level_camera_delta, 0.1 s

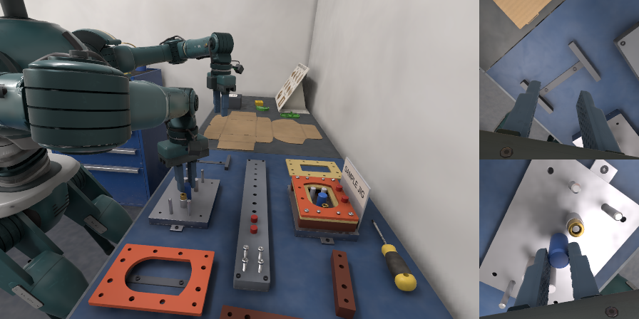R -120 337 544, 1 100 0, -76 0 -65, 20. L -55 224 843, 0 100 0, 55 0 -83, 40. Base. Camera 1202, 2 43 90, 100 -4 0

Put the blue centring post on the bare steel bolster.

R500502500500500500480 L501500500 B500500500
